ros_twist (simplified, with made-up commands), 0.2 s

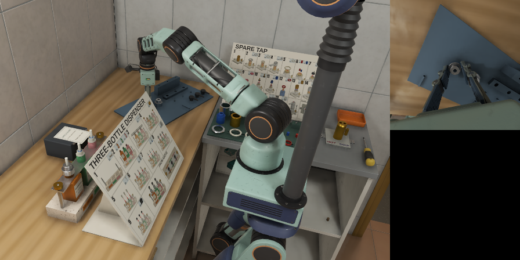R 578 -348 889, 0 0 -100, 45 -89 0, 34. Base. Camera -11 902 1722, 23 -79 -57, -95 -32 7

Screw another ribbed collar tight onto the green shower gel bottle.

twist: {linear: {x: 0.000, y: -0.001, z: 0.058}, angular: {x: 0.00, y: 0.00, z: 0.00}}
gripper: {position: 0.025}
cmd_vel: {linear: {x: 0.000, y: 0.000}, angular: {z: 0.00}}
